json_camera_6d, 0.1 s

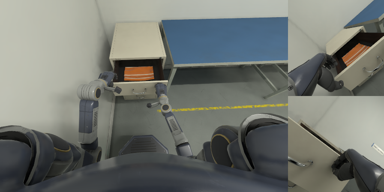R 99 -68 770, -7 -23 97, -8 -97 -23, 0, tips 15 42 122, 22 51 126, 4 48 124, -13 51 122, -28 53 109. L -187 -83 615, 3 20 98, -9 98 -20, 53, tips 15 -13 124, 21 -81 125, 4 -81 125, -12 -81 121, -28 -83 110. Base. Head -3 60. Camera 759, 0 -50 -87
{"right": {"position": [0.099, -0.068, 0.770], "rotation": [-0.994, 0.091, -0.056, -0.076, -0.970, -0.233], "gripper": 0.000, "thumb": [0.015, 0.042, 0.122], "index": [0.022, 0.051, 0.126], "middle": [0.004, 0.048, 0.124], "ring": [-0.013, 0.051, 0.122], "little": [-0.028, 0.053, 0.109]}, "left": {"position": [-0.187, -0.083, 0.615], "rotation": [0.996, 0.081, -0.044, -0.089, 0.976, -0.199], "gripper": 0.053, "thumb": [0.015, -0.013, 0.124], "index": [0.021, -0.081, 0.125], "middle": [0.004, -0.081, 0.125], "ring": [-0.012, -0.081, 0.121], "little": [-0.028, -0.083, 0.110]}, "base": [0.000, 0.000, 0.000], "head": [-0.051, 1.051]}

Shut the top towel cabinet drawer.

{"right": {"position": [0.097, -0.101, 0.788], "rotation": [-0.994, 0.092, -0.055, -0.077, -0.968, -0.239], "gripper": 0.000, "thumb": [0.015, 0.044, 0.122], "index": [0.021, 0.050, 0.126], "middle": [0.004, 0.052, 0.125], "ring": [-0.013, 0.051, 0.122], "little": [-0.028, 0.054, 0.109]}, "left": {"position": [-0.187, -0.083, 0.615], "rotation": [0.996, 0.081, -0.045, -0.088, 0.976, -0.199], "gripper": 0.053, "thumb": [0.015, -0.013, 0.124], "index": [0.021, -0.081, 0.125], "middle": [0.004, -0.081, 0.125], "ring": [-0.012, -0.081, 0.121], "little": [-0.028, -0.083, 0.110]}, "base": [0.000, 0.000, 0.000], "head": [-0.051, 1.051]}
